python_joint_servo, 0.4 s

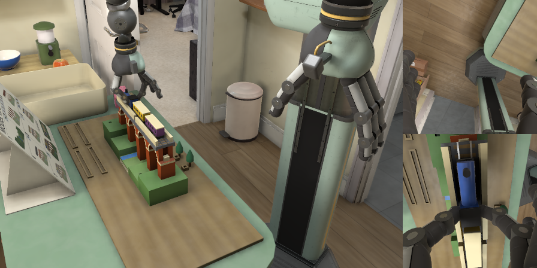R joints 102 74 -122 119 -72 -5 -27, 381 -392 202, -5 1 -100, -94 34 5, 17, tips 0 -18 144, 23 77 145, 0 17 146, -23 78 145. L joints 133 32 -132 95 -72 34 -126, 562 253 444, 0 0 -100, 0 -100 0, 126, tips 0 76 145, 23 -74 147, 0 -74 147, -23 -74 147. Torso joints 887. Base. Camera 1055 432 729, -66 -54 -53, -65 76 2
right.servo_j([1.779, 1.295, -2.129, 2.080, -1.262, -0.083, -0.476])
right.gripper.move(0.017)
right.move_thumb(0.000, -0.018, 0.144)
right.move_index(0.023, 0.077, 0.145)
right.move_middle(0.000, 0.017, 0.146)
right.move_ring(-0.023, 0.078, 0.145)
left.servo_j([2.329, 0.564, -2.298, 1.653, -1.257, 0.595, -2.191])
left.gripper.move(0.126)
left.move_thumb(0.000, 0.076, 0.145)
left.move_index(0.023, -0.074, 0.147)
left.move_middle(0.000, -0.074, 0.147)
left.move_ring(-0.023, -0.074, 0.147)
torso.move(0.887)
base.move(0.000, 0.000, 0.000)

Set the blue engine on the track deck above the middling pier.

right.gripper.move(0.020)
right.move_thumb(0.000, -0.019, 0.143)
right.move_index(0.023, 0.078, 0.145)
right.move_middle(0.000, 0.018, 0.146)
right.move_ring(-0.023, 0.077, 0.145)
